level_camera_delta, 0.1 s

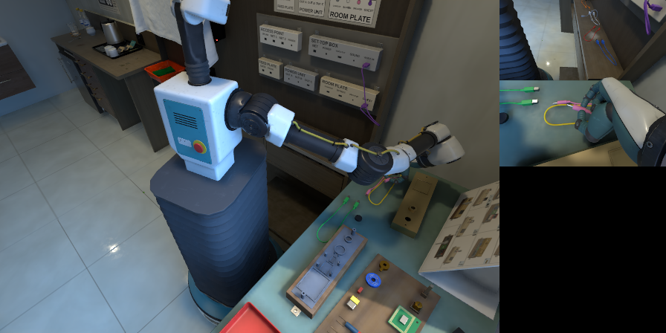R 467 776 713, -35 91 -22, -35 9 93, 0, tips 18 35 106, 19 55 108, 7 44 65, -10 42 58, -21 41 53. Base. Camera 1643, -5 68 73, 100 7 0

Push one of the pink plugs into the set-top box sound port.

R531460525481519485501t501509496i501493496m500501499r500501498l500501499 B500500500
